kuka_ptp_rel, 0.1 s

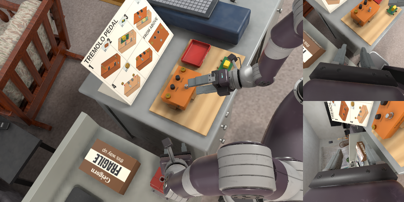R joints -21 -4 39 137 -4 -65 -96, 420 -35 977, 86 40 -31, -23 -24 -94, 69. L joints 26 12 11 133 74 43 32, 392 188 933, 40 -54 -74, -83 -56 -5, 44. Torso joints 621. Base. Camera 186 362 1827, 37 -29 -88, -86 -48 -19

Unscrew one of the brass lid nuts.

R: PTP_REL {A1 -0.23, A2 1.08, A3 -2.30, A4 -1.59, A5 1.19, A6 5.81, A7 9.33}
R: GRIP(64.0)
L: PTP_REL {A1 -0.79, A2 0.64, A3 0.12, A4 -0.49, A5 -0.10, A6 0.23, A7 0.24}
